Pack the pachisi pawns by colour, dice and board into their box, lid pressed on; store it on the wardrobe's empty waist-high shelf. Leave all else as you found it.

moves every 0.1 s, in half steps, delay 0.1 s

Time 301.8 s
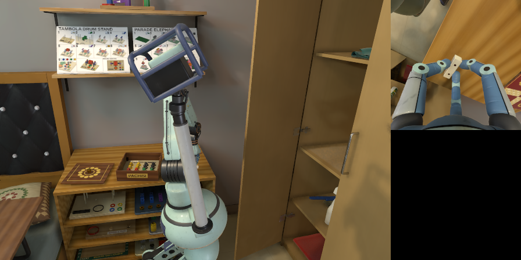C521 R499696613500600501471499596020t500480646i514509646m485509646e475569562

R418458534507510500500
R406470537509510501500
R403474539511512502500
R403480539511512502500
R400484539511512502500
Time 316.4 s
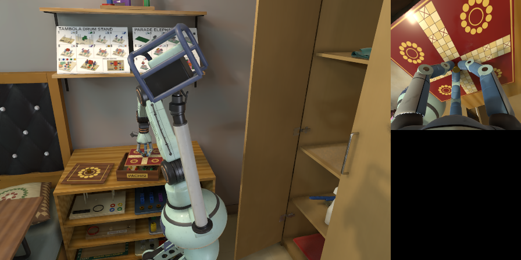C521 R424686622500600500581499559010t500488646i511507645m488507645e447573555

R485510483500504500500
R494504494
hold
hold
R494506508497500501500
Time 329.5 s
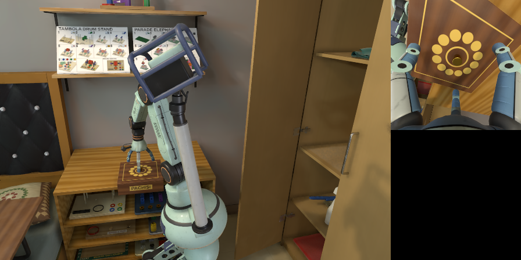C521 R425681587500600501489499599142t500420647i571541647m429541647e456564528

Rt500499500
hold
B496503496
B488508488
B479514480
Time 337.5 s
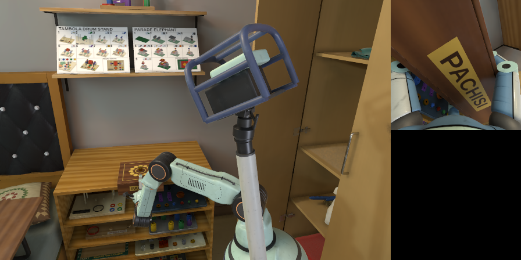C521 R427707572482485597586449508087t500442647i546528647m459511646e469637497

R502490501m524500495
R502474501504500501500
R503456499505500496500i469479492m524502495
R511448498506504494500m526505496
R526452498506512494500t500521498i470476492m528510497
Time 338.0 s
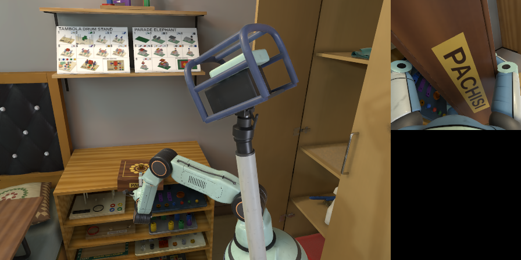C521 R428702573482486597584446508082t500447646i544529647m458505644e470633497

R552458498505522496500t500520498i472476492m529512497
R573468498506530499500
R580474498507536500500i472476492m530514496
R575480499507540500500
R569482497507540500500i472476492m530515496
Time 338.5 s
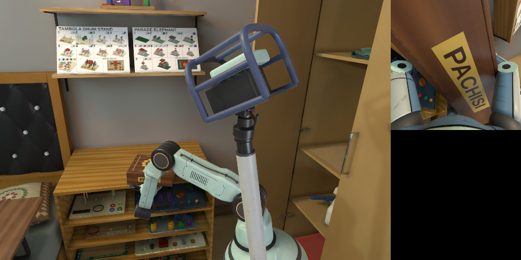C521 R445694572505487599582443489082t500447646i545529647m459506645e473623495

R564484497507538500500
R563484496507540500500t500519498i472475492m530516496
R561486495507540500500
R559488494508538498500t500518498m530517495
R562488493508538498500
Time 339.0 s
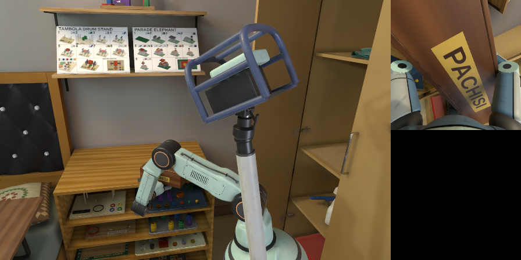C521 R464691571543487590571443458082t500448646i546529647m460507645e474622497

R564488490507538497500i472475492m531518495
R570486489507540497500
R573486488507538497500t500517498m531519495
R576486486505538496500
R579488485506538494500i472475492m531520495
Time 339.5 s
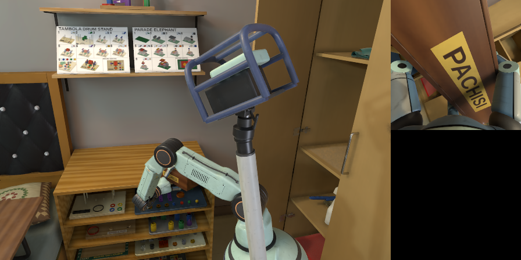C521 R482689567568487572555444438082t500448646i547528647m460507645e475622500

R584488486506538494500
R588488486506538494500
R594486485505538496500
R601484485503538495500
R604484484504536493500
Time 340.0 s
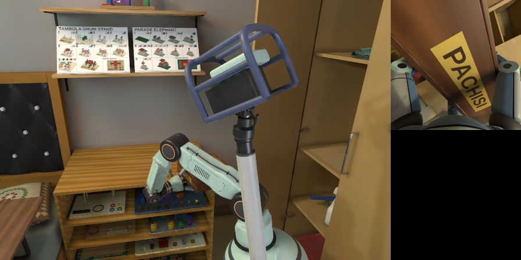C521 R506687563589487544530444423082t500448646i547528647m460507645e481619508

R610486486504534493500
R609486491503532495500
R613484493502530494500
R609486495502526494500
R612486497503522492500
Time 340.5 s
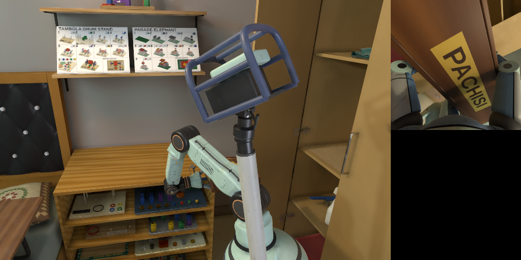C521 R536684559598487515506443418082t500448646i547528647m460508645e492614518

R610486501503518492500
R612484504500518493500t500517499m529520496
R613484507499516494500
R609486512502510494500
R612486516502506494500
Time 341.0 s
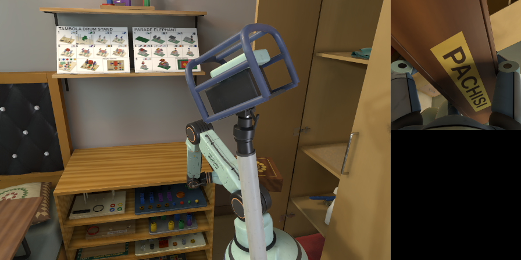C521 R566682559599487498491444418082t500448647i547528647m460508645e507609529

R608486521
R606486524
R606486532
R606486536500494493500
R602486541499488494500
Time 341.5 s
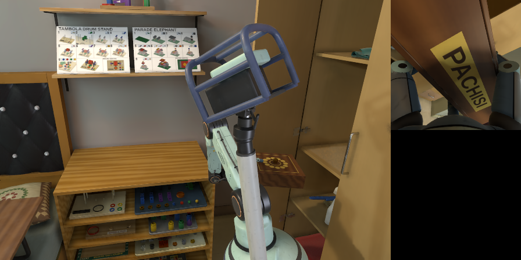C521 R595679566599487496490444418082t500448647i547528647m460508646e525607537

R602486546499486494500
R597486552500482493500
R592488553500478493500
R585488553499476494500
R578488552501478496500
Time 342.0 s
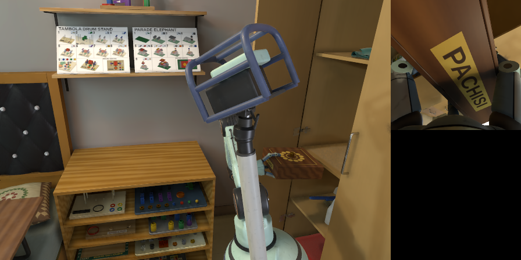C521 R622677579599487510501444417082t500448647i548528647m461508646e543606541

R561488542502482494500
R540490531502488494500
R518492517t501516498i470476492m527519496
hold
hold
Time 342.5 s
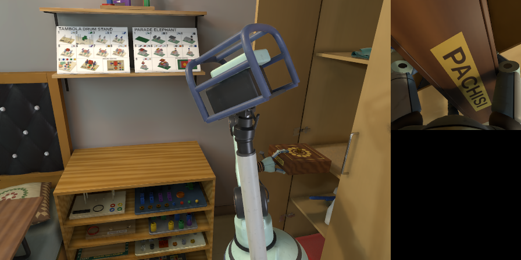C521 R634676587597487521510444418082t500448647i548528647m461508646e554605542

R499492502502498489500
hold
R500494500
R498494499503500492500
hold
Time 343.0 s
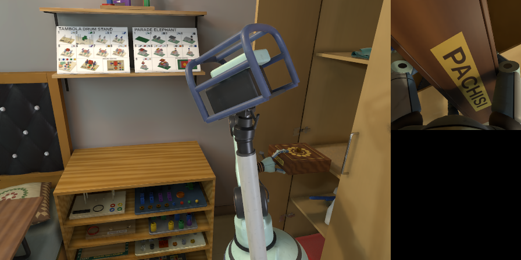C521 R634675587597486521510444418082t500448646i548528647m461508646e554606542

R512494503504500491500
R536496507504498491500
R563500513504498491500
R584502517506498492500t501516498i470477492m526519496
R592500520506498492500
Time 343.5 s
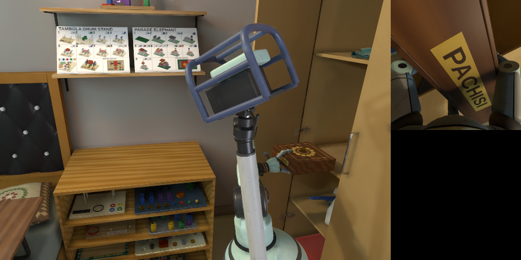C521 R643676590596483522509445417082t500448646i548528647m460508646e560609544

R592498517
R592498517
R592498517
R591498519
R591496519t501515499
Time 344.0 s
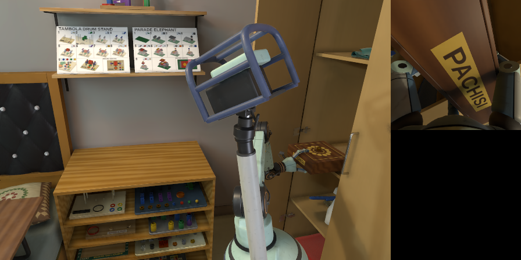C521 R669677595596482522509446416082t500448646i548528647m460509646e577615544

R580498517
R562502512
R539504509
R520508506t501515499i469477492m525519497
R508510503
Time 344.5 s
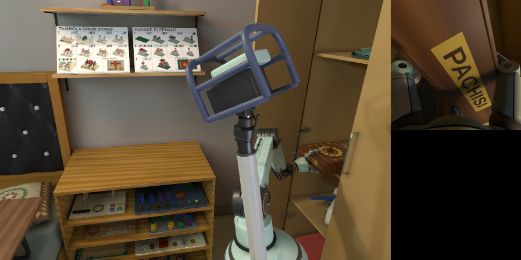C521 R686680598596482522509446416082t500448646i548528647m460509646e589623544

R502512501
R500508500
Rt501515499
Rt501514499i469477493m524517497
Rt501514499
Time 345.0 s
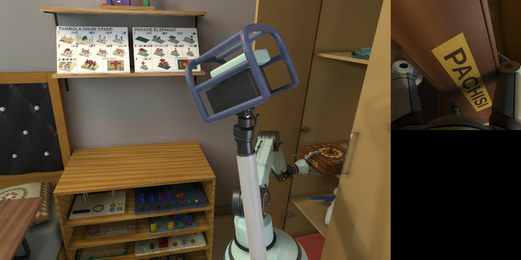C521 R686683599596481522509447416082t500450647i549530647m461511646e590627544

Rt501513499i468477493
R499502497499500502500t501507499i483488498m511505499
Rt500499500i500499500m500499500
Rt500497500i501500500m498501500
Rt500496500i503502500m496503500
Rt500490500i507504501m486512500
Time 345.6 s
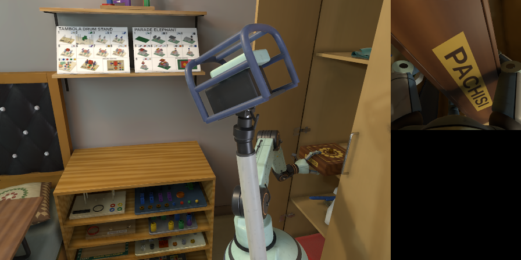C521 R687683599596483522510447416085t500449647i551531646m461510646e590626544

Rt500482499i515508500m475523499
Ri515508500m479523499
Rt500493500i512506499m491514500
Ri507502499m501504500
Rt500502500i502500500
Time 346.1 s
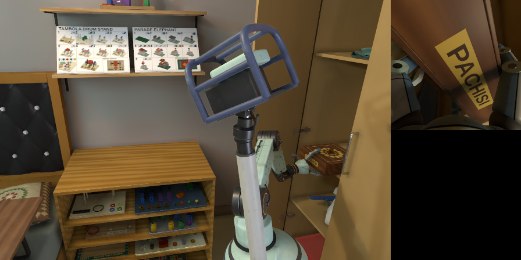C521 R686683598596482522510446416131t500431646i570541646m438534646e590626544

R488502500i499498501m503499500
R468500494i497497501
R443500489i495497501
R424500484i492496501
R422486484501502503500i491496500
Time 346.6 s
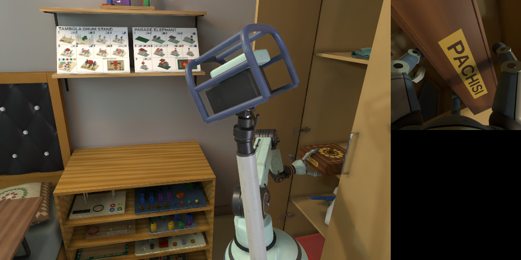C521 R680683597596482523510446416126t500433646i569539646m442533647e586624545

R437466487502502511500i491495500
R458454491503504517500
R481454497503504517500
R493466500502502511500
hold
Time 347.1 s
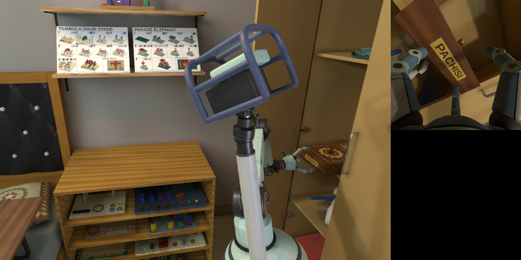C521 R665675594597491521514449415118t500433646i558534646m442533646e575610542

hold
hold
hold
R518500502
R538502508499500502500
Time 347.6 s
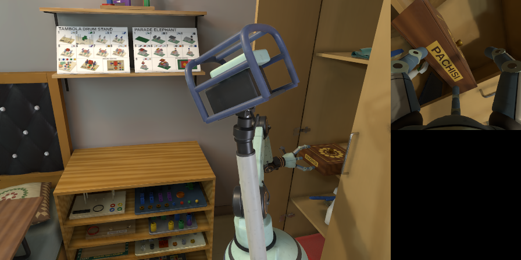C521 R665673594598493521514450415118t500433646i558533646m442533646e574607541

R554502512
R561502514
R572502514
R578504516
R578504516501500498500
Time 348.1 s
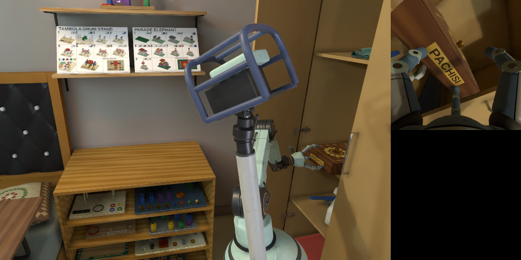C521 R682674598598494520515450415118t500433646i558533646m442534646e585613541

R577502515
R568502514
R553502511t500500501
R530502505
Rt500501501
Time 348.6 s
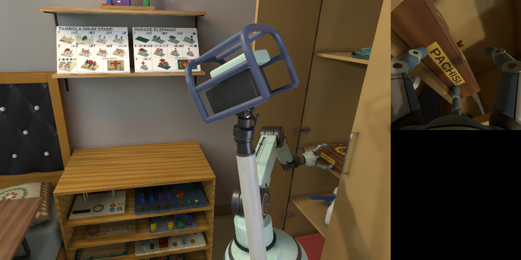C521 R697674601598493520514450415118t500433647i558533646m442534646e594620540

hold
Rm499499501
hold
hold
hold
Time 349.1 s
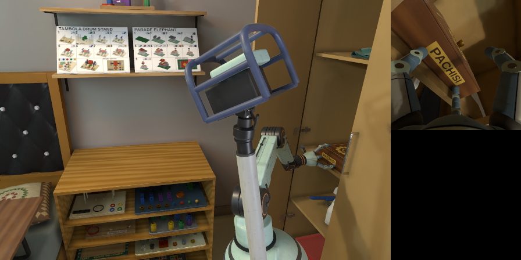C521 R698674601598493520514450415118t500433647i558533646m442533647e594620540

R474500495t500500499
R444500490
R417500484m500500499
R400504477t500505500i494497500m504499499
R396510477501502503500t500512500i489494500m509496499
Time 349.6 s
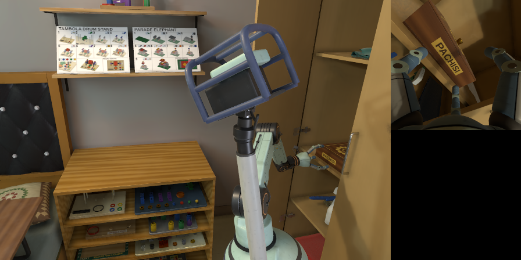C521 R684674598598493521515450415118t500434646i558533646m442533647e588615541

R396514477i489494500m510495500
R394520476499502504500t500508500i489494500m511494500
R396526477499504504500t500504500i495497500m510494500
R396528477499504504500t500503500i495497500m504497500
R393528477499502504500t500505500i497498500m504498500
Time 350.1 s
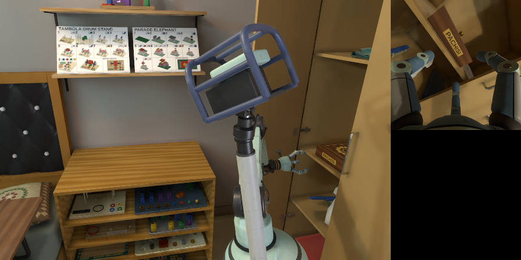C521 R653681591598497520516450415087t500447647i544526646m456525646e566608543

R397526478499502504500t500498500i496497500m504498500
R394526478499504504500t500508500i484491498m517491498
R394526483t500504500i496498500m504498500
R393528487499504504500t500514499i488493498m512493498
R391526491t500499500i507504501m492504501
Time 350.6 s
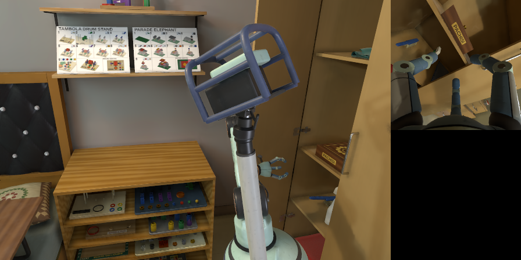C521 R627687586598500518516450415068t500453647i535520646m466520646e551608543

R391526495499502504500t500498500i507504501
R395526500498502506500
R395524507498504506500
R393522513498504506500
R395522522498502506500
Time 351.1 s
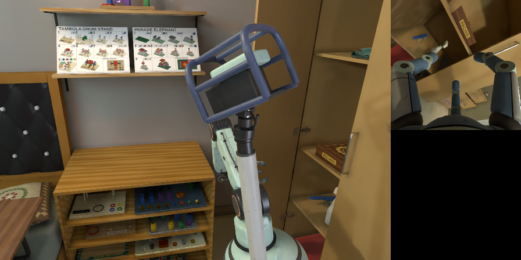C521 R598694586599505516516450415079t500453646i541524647m459524647e531611542

R398522531498502506500
R400520539498502506500
R407516551500502507500
R410514563500504507500
R420510574498504506500
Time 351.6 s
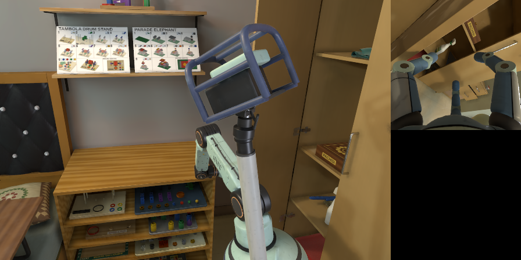C521 R571699597598511514518451415079t500452646i541524647m459524647e518619540

R431508584498502506500
R449504591500500507500
R469502597500500507500
R511502596499500504500
R551502589
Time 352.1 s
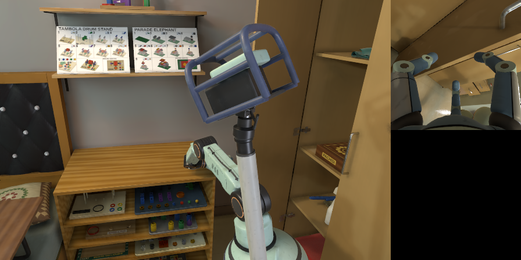C521 R558701623598518511518451415079t500452646i541524647m459524647e517642547

R581500573
R593500559
R578500542
R560500530
R531500515
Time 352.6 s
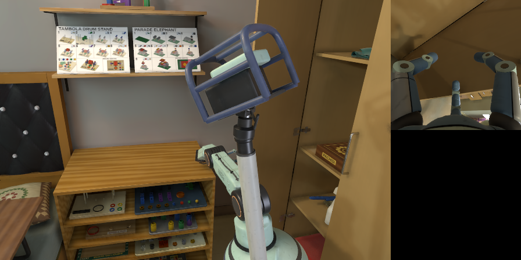C521 R577701637598518511519451415079t500452646i541524647m459524647e530654552

R513498506
hold
hold
R509500482
R519500460
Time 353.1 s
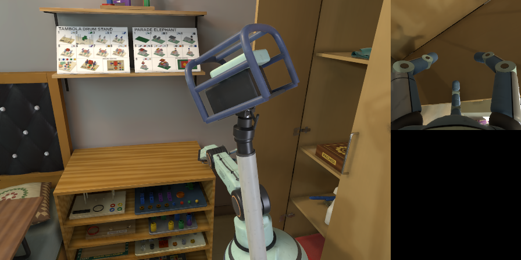C521 R579701637598517512519451415079t500452646i541524647m459524647e531654553

R528498439
R534498427
R543498416500500500500
R547498411m497506500
R550500413497498501500m497506500
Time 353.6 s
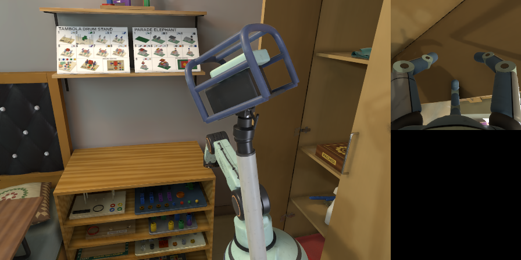C521 R588700619598517513520451415077t500452646i541524647m460521647e530632550

R554500418m498503500
R560500420500500500500
R563500422500500500500
R566500429m498502500
R570500434500500500500
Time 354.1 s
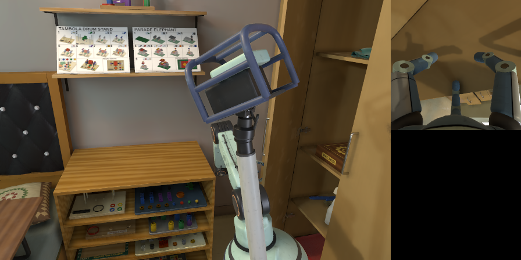C521 R603701598597517515522451416079t500452646i541524647m459524647e534616545

R572500438
R576500440500498500500
R582498444
R585498448
R589500453498498499500
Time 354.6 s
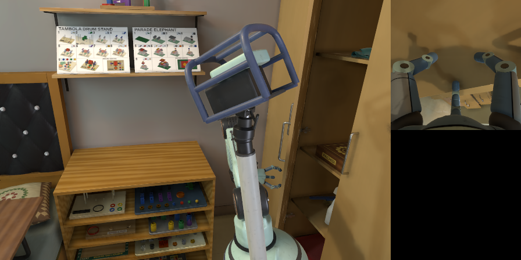C521 R624700581597517516523451416079t500452646i541524647m458523646e546609544

R590502458m499502500
R588502465
R592500470500498500500m500501500
R593500475m500500501
R594500478500498500500
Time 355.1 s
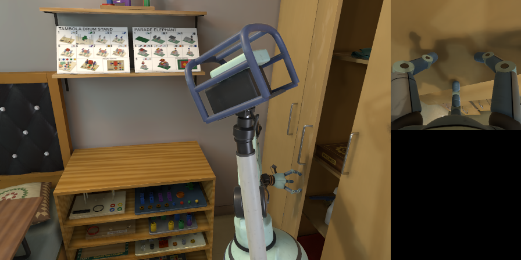C521 R648701571597517517524451416080t500452646i541524647m458525646e564608543

R595500483m500499500
R594500488500498500500
R590500495
R582500499502498501500
R562500500
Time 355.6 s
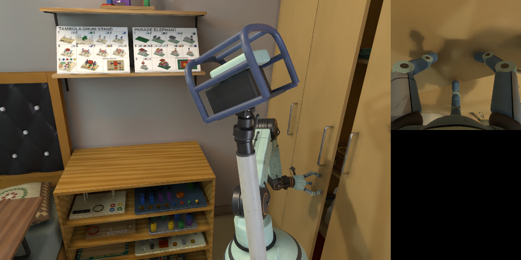C521 R674701568597517518524451417079t500452646i541524647m458524647e584610539

R544500503500498500500
R534500503
R534500503500498500500
R532500502
R528500504
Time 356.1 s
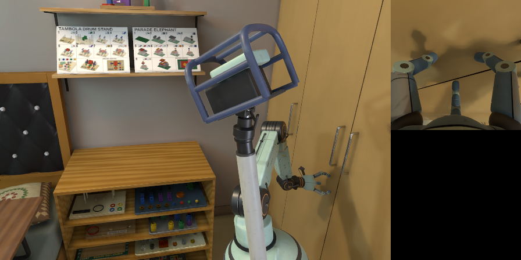C521 R685701569597517520526451417080t500452646i541524647m458524646e593612536

R518500502
hold
hold
Ri502501501
R503502499i502502501
R488502497
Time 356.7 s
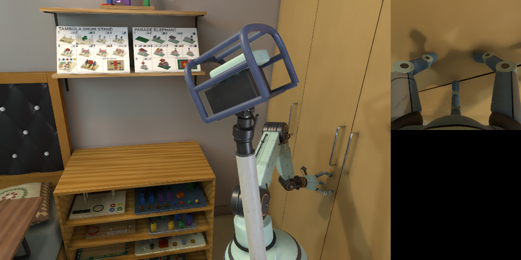C521 R688700569597516520525451417079t500452646i540523646m458524646e595613536

R467502492i502502501
R438500488
R422498484i500499500
R417498484
R422498484
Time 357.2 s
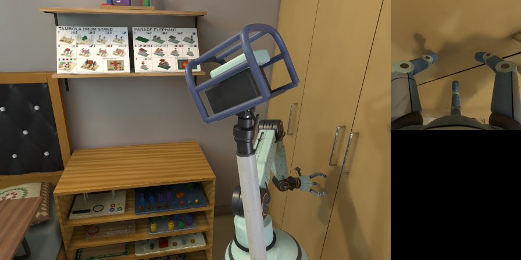C521 R676701566596517520526451417080t500452646i542525647m458524646e588609538

R437500487i499500500
R456500490
R477502495
hold
hold
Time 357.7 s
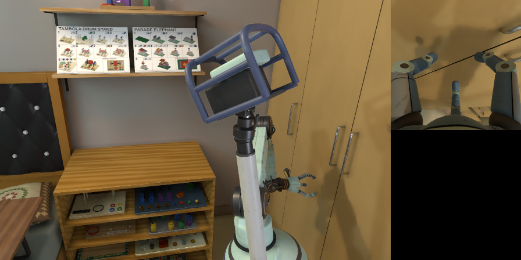C521 R662701563596517520526451417080t500452646i542524647m458524646e578607540

hold
hold
hold
hold
hold
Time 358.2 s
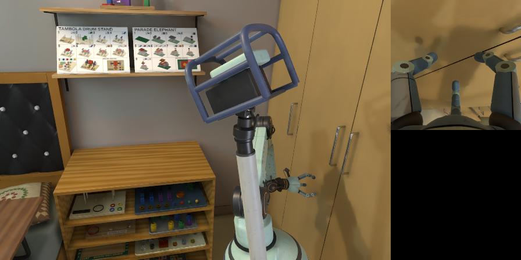C521 R662701563596517520526451417080t500452646i542524647m458524646e578607540

hold
hold
hold
hold
hold
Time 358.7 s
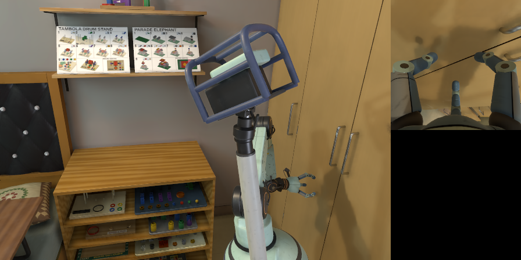C521 R662701563596517520526451417080t500452646i542524647m458524646e578607540

done
